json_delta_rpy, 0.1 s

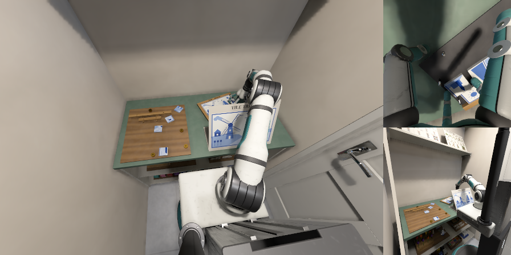R 678 -286 32, -4 15 -99, 95 30 0, 115, tips 0 -65 146, 112 -36 130, 38 54 146, -38 54 146, -113 -36 129. Base. Head -8 56. Camera 14 175 778, 55 -7 -83, -13 -99 0

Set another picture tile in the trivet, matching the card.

{"arm": {"position": {"x": -0.2, "y": 5.8, "z": -0.5}}}
